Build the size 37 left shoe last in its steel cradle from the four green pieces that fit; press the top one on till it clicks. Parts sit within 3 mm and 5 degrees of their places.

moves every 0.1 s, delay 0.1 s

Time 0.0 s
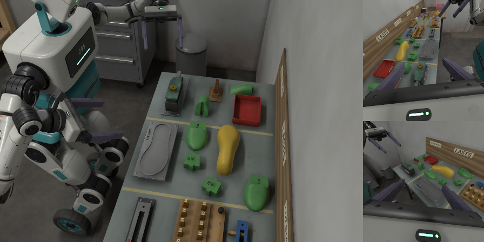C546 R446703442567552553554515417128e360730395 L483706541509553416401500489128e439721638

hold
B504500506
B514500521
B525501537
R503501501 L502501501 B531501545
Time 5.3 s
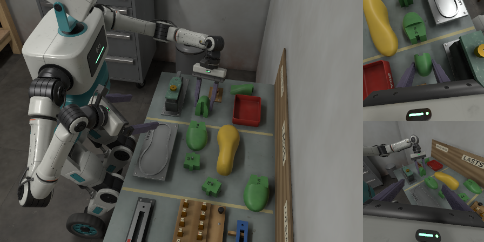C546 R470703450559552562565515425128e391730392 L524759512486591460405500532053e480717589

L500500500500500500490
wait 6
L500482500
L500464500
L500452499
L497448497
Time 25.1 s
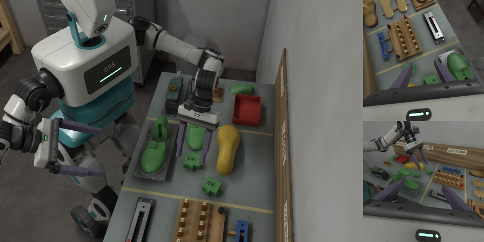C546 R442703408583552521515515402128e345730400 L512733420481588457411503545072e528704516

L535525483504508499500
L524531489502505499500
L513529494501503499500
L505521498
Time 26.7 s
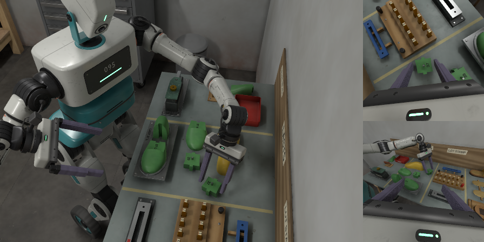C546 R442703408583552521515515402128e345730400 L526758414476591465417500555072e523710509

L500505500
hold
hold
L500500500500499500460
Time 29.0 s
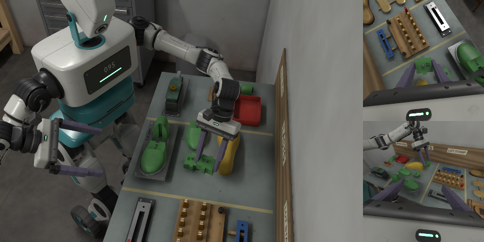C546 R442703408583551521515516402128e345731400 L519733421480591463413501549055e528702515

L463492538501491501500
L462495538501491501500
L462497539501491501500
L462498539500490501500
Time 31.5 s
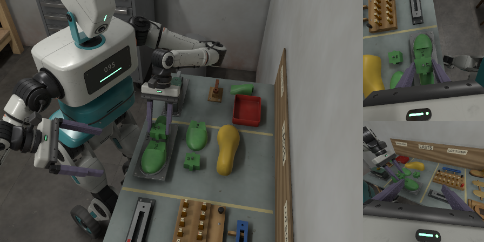C546 R442703408583552521515515402128e345730400 L480742461493591458401500517055e533711539

L500513500
L500512500
L500507500
hold
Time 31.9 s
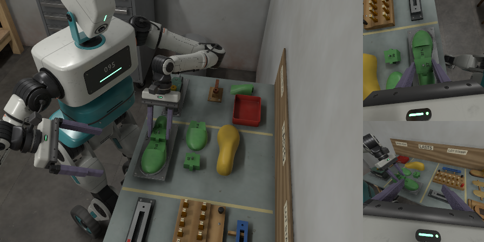C546 R442703408583552521515515402128e345730400 L480749461493591458401500517055e532715541

hold
hold
L500505500
L500509500
L500509500
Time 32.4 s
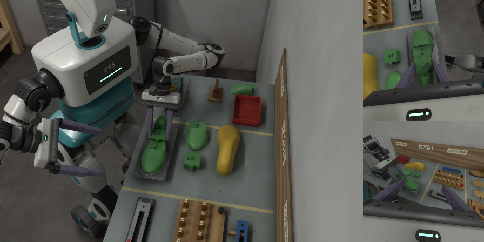C546 R442703408583552521515515402128e345730400 L480750461493591458401500517055e532715541

L500507500
L500504500
hold
hold
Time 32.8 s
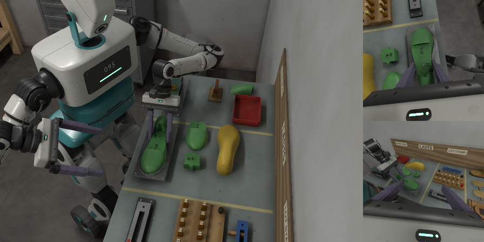C546 R442703408583552521515515402128e345730400 L480752461493590458401500517055e531717543

L500502500500500500515
hold
hold
hold
hold
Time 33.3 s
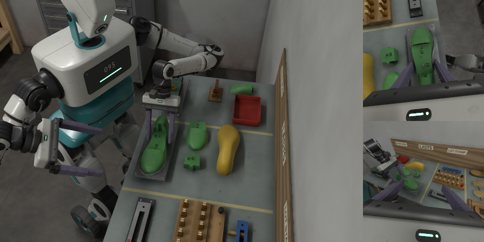C546 R442703408583552521515515402128e345731400 L480753461493590458401500517070e531717543

L500500500
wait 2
L500484500
L501467501500500500497
L505457504501502500500
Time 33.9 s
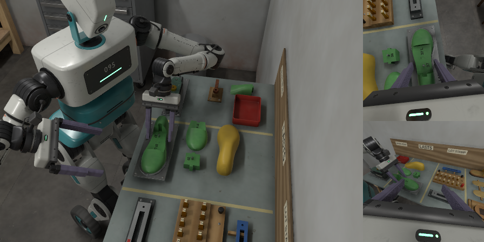C546 R442703408583552521515515402128e345730400 L480746461493590458401500517070e532713540

L511456510502505499500
L521464519502510497500
L531476527502515496500
L536487532503517496500
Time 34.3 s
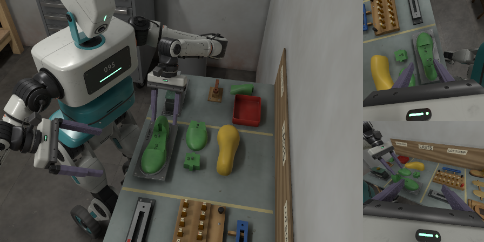C546 R442703408583551521515516402128e345731400 L489730469490592461405503532067e535704548

L536494532504517496500
L536499532504518495500
L536501531503518495500
L535502531503517495500
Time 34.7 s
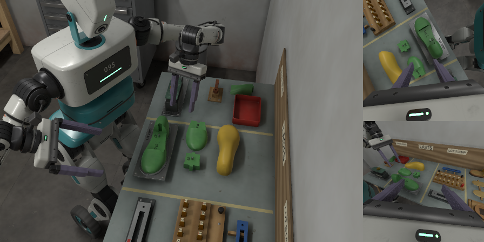C546 R442703408583551521515516402128e345731400 L503729482487594468415507553067e534703562

L535503531504517495500
L535503531504518495500
L535503531503518495500
L535503531503517495500e492490522
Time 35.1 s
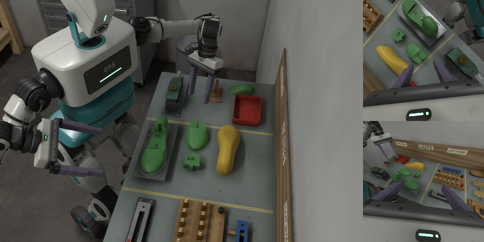C546 R442703408583551521515516402128e345731400 L518730495486596476433509574067e531702576

L536502531504517495500e493487519
L536502531504518495500e493490517
L536502531503518494500
L536502530503517494500
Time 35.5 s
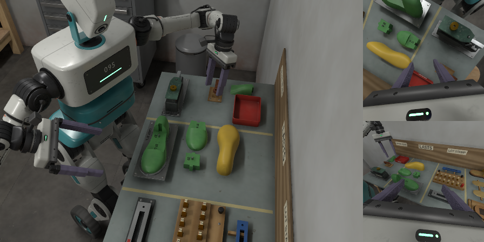C546 R442703408583551521515515402128e345730400 L536731511488598485459509591067e526697587

L535503530504517495500
L536503531504518495500
L537503531503518495500
L537505532503517495500
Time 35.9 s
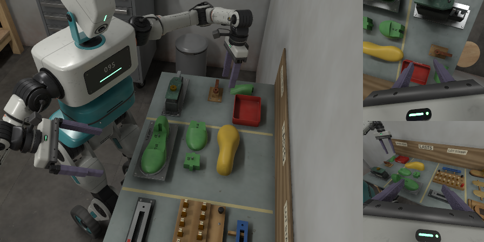C546 R442703408583552521515515402128e345731400 L550732523491599492481506598067e525696589

L537509532503517494500
L537515531504518494500
L536520529504517495500
L528526522502513496500
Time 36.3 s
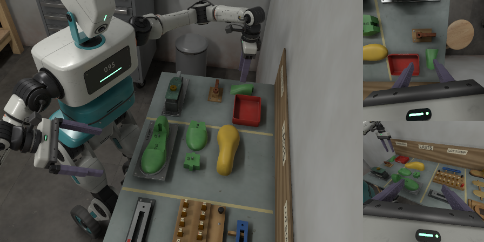C546 R442703408583551521515515402128e345731400 L566737537497600498508502600067e523696592

L518529515501508497500
L509525507501504498500
L503517502
L501509500
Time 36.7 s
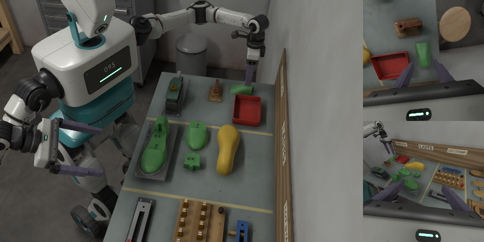C546 R442703408583552521515515402128e345731400 L573748543499600500519500598067e521697594

hold
hold
hold
hold
L500514500500501500500
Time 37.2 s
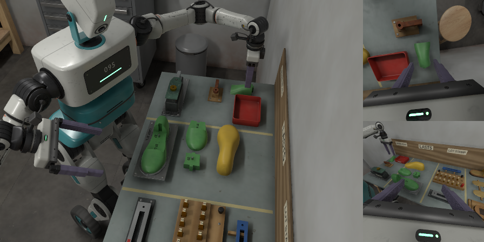C546 R442703408583552521515515402128e345730400 L573749543500600500519500598067e521697595

L500527500
L501528500500501500500
L501522500
L500517500
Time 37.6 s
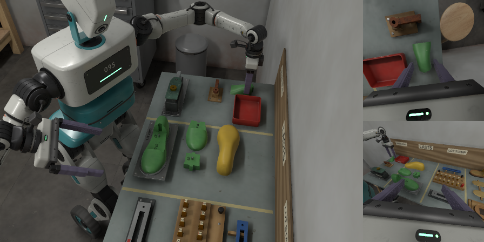C546 R442703408583552521515515402128e345730400 L573759543500600500520500598067e520698595

L500512500
L500506500
hold
hold
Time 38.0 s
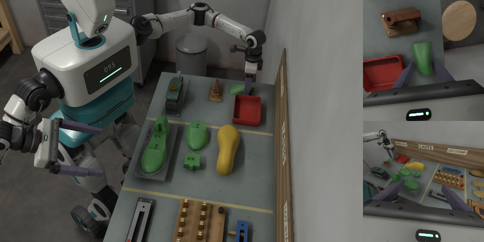C546 R442703408583552521515515402128e345730400 L573763543500600500520500598067e520699596

L500500500500501500460
L500500500500501500460
L500500500500500500460
hold
L500500500500500500460
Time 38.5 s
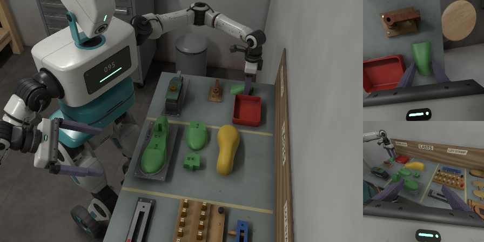C546 R442703408583552521515515402128e345730400 L573763543500600500521500598052e520699596

L500499500500500500490
L500499500500500500490
L500500500500500500490
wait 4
L500483500
L500466500
L498455499500499500500
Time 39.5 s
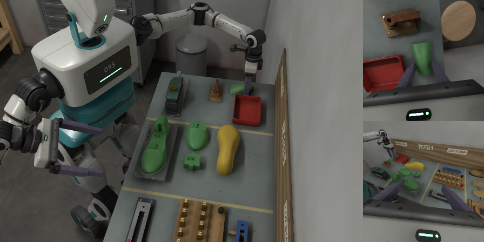C546 R443703408583552521515515402128e345730400 L573759543500600500521500598052e520698595

L495451495500497500500
L484457486500492500500
L473466477501488500500
L466477471501484500500
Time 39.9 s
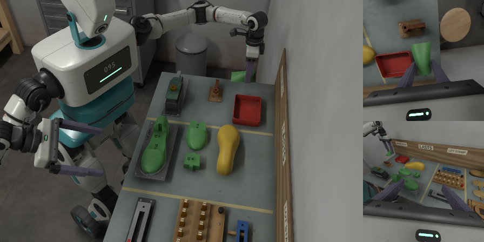C546 R443703408583552521515515402128e345730400 L570741540500600500514500599052e522696594

L463485468500482501500e507497490
L462491467499482501500e507496489
L462495467499482501500e508495487
L462498468499482501500e508491487
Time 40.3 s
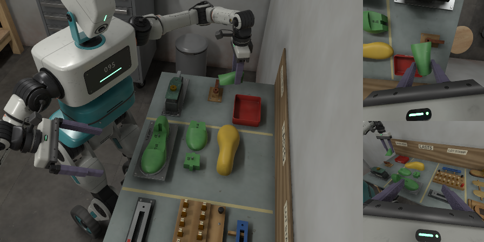C546 R442703408583552521515515402128e345730400 L552733525501600501485500599052e526695587

L463498468499482501500e509490484
L463498468499482501500e510491481
Re500500500 L463499468500482501500e511489477
L463499468500481501500e510487474
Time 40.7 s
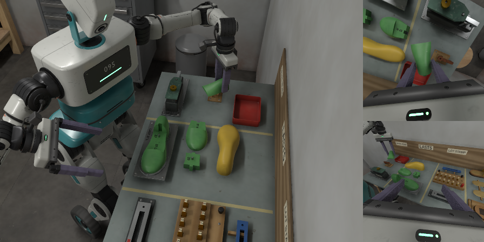C546 R442703408583552521515515402128e345730401 L536732511501600501459500591052e530690579

L463498468499481501500e509484473
L463498468499482501500e509487470
L463498468499482501500e508490464
L463498468499481501500e506486462
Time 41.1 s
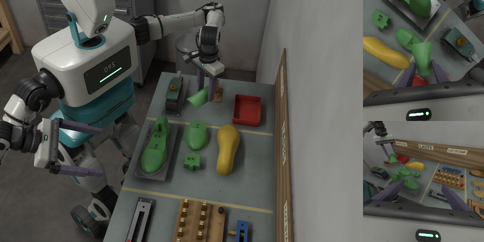C546 R442703408583552521515515402128e345730400 L520731497500600501435500576052e534685565

L464498469500481501500e504483462
L464498469500482500500e502485459
L464498468499482500500e499488457
L463498468499481500500e496488456
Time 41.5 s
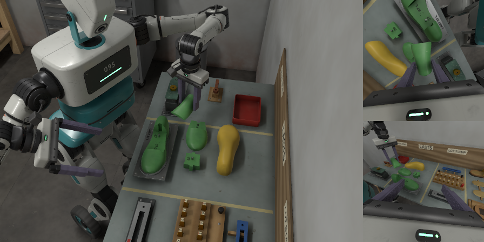C546 R442703408583552521515515402128e345730400 L506731485500600501419500558052e536679551

L463498468499481501500e493489456
L464501469499482501500e490491457
L466504471500483500500
L472507476499487500500
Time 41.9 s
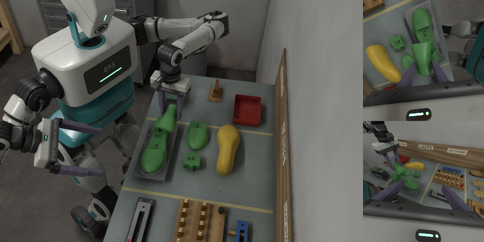C546 R442703408583552521515515402128e345730400 L490731470500600501406500533052e533674531

L480509483499491501500
L489510490499494501500
L495510495
hold
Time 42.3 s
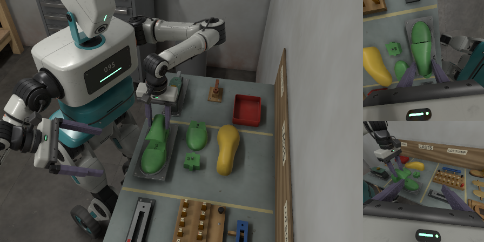C546 R442703408583552521515515402128e345730400 L480735462500600500402500518052e529674519

hold
hold
hold
L500500500
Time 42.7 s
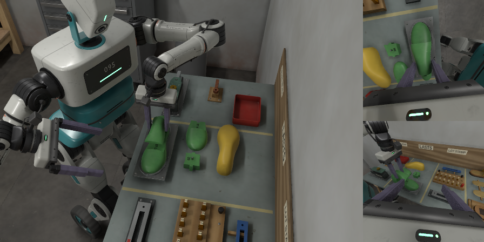C546 R442703408583552521515515402128e345730400 L480736462500600500402500518052e529675519

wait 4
L500508501500499500500
L501516501
L501518502
L500516502
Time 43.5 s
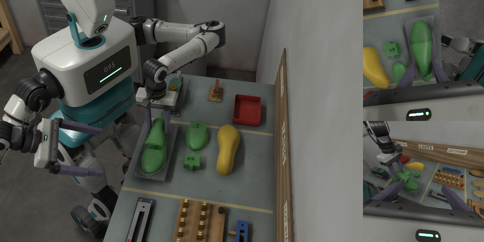C546 R442703408583552521515515402128e345730400 L480740462500600500401500517052e529677519

L500513502
L500511501
L500509500
L500507499
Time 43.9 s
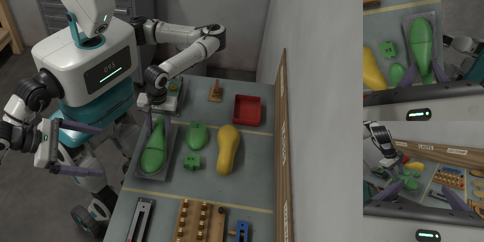C546 R442703408583552521515515402128e345730400 L480746463500600500401500517052e530680519

hold
hold
hold
L500506500
L500510500
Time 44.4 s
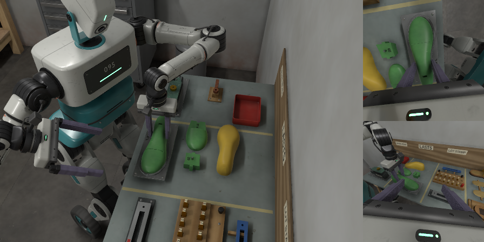C546 R442703408583552521515515402128e345730400 L480747463500600500401500517052e530681519

L500514500
L500517500
L500519500
L500521500
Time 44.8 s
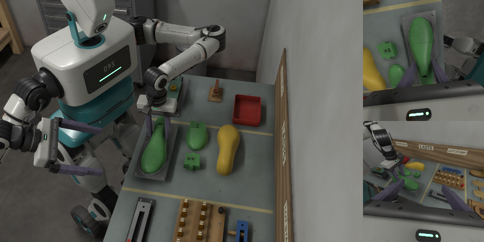C546 R442703409583551521515515402128e345731401 L480748463500600498401500517052e530681520

hold
L500520500
L500515500
L500509500
L500505500
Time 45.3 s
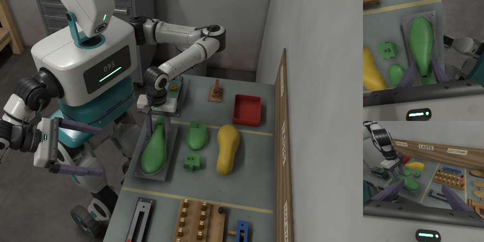C546 R442703408583551521515515402128e345731401 L480748463500600498401500517052e530681520

L500501500
L500500500
hold
hold
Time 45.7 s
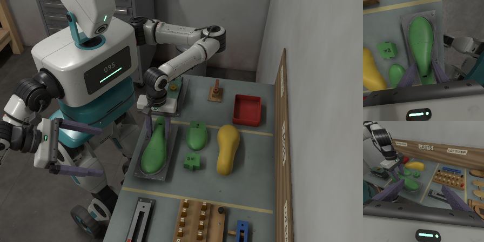C546 R442703408583552521515515402128e345730400 L480748463500600500401500517052e530681519

L500501500501500500515
hold
hold
hold
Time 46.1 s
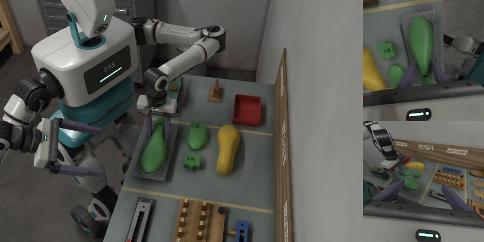C546 R442703408583552521515515402128e345730400 L480748463500600500401500517058e530681519

hold
hold
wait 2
L500484500
L502468502500500500540
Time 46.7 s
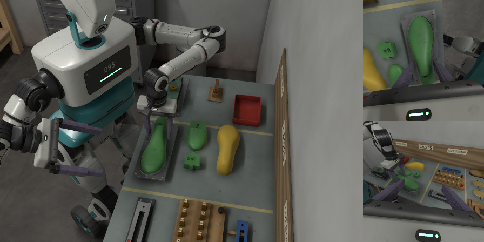C546 R442703408583552521515515402128e345730400 L480748463500600501401500517067e530681519

L507460508500500500540
L513459516500500500540
L518461523500500500540e505481529
L521465527500500500524e505483534
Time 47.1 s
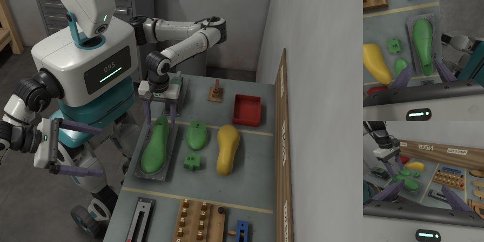C546 R442703408583551521515516402128e345730400 L484729468500600500401500517097e531671528

L524470530
L525474530e503490539
L521481525e500488534
L515487519e499492524
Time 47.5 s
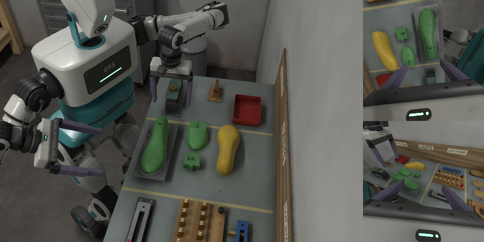C546 R442703408583551521515516402128e345731400 L493718479500600499401500517110e533668541

L508493510e499496512
hold
hold
hold
